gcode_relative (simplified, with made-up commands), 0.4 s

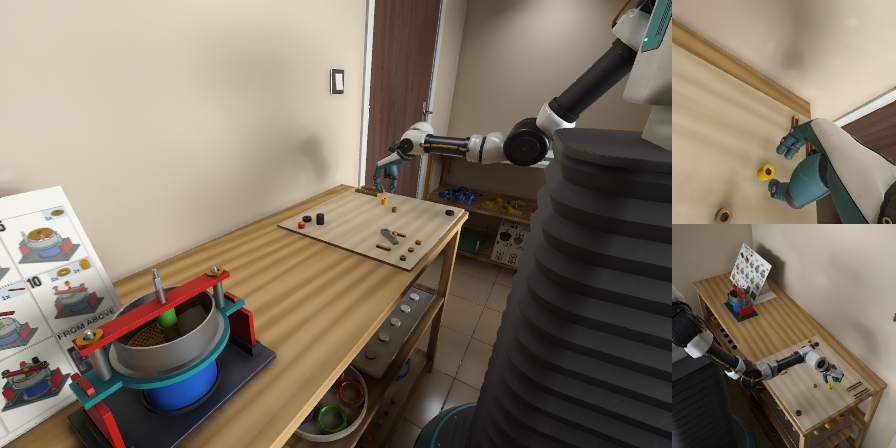R 573 -395 72, 0 -1 -100, 94 -35 0, 35, tips 15 22 124, 24 72 125, 7 72 125, -10 40 66, -22 39 59. Base. Camera 219 657 425, 42 -81 -41, -88 -47 2

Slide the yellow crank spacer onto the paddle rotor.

G91 G1 X0.8 Y-1.5 Z-27.7 A0.0 B0.0 C0.0 S35.1
